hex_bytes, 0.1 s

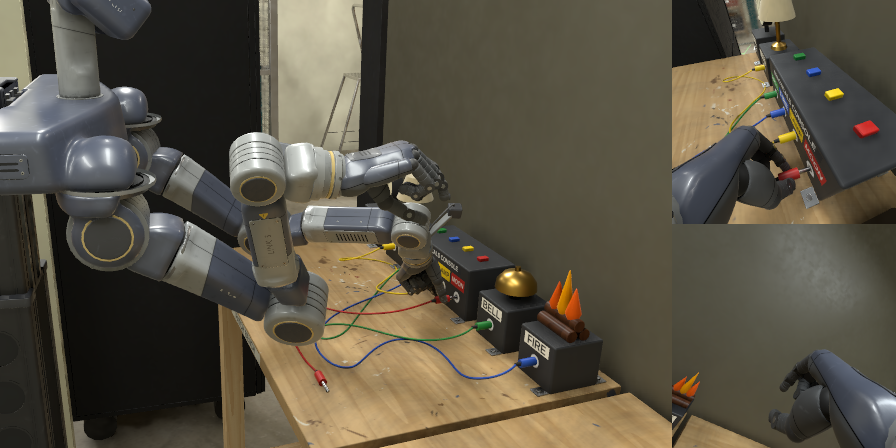R 129 287 901, 71 69 15, 67 -72 14, 14, tips 15 26 124, 15 68 125, 7 43 74, -10 40 66, -22 39 59. L 227 629 1356, 52 85 1, 33 -19 -92, 0, tips 14 -37 124, 16 -60 126, 7 -45 63, -10 -43 56, -22 -42 51. Base. Camera 676, 1 33 94, 100 -2 0

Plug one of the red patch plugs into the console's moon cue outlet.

800800800800800800D9780080080080080080080080080080080080080080080080E7FA804800800800FFF8047E67ED8018157F1800800800800800800800800800800800800
